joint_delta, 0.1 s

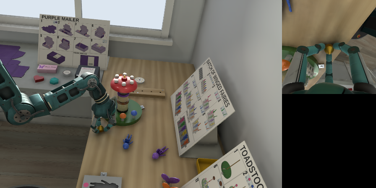R joints -20 7 97 -21 -78 -141, 444 102 17, -10 4 -99, -94 33 11, 27, tips 0 -22 152, 19 11 153, -19 11 152. Torso joints 680. Base. Camera 328 -697 785, 27 77 -58, 96 -27 10

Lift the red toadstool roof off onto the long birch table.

R500505530501465489509t500494500i504503499m496502500 B500500500
